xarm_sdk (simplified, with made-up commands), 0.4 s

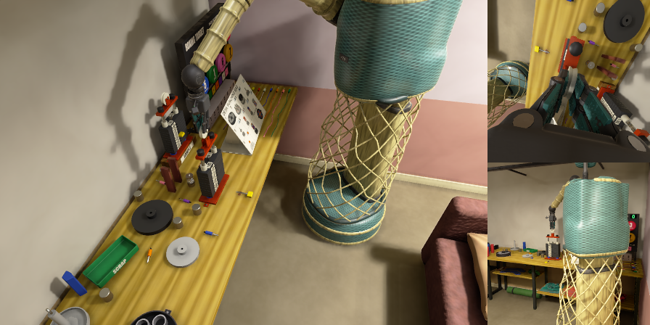R 896 -12 393, 0 0 -100, 72 -69 0, 13. Base. Camera 1154 1056 1194, -27 -67 -69, -90 43 -7
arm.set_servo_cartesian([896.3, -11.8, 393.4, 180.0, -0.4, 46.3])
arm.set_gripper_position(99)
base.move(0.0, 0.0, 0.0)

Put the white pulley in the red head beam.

arm.set_servo_cartesian([896.3, -12.7, 365.7, 180.5, -0.2, 46.8])
arm.set_gripper_position(2)
